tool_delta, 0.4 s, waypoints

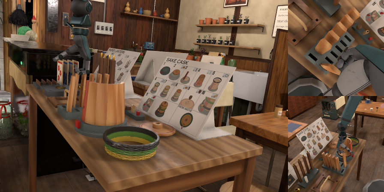R -281 128 1008, -51 80 -32, 68 60 42, 69, tips 24 -13 123, 23 70 99, 5 72 105. Base. Camera 323, 2 20 98, 100 -9 0

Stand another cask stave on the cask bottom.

R500500500500500500496t491509501i500500500m500500500
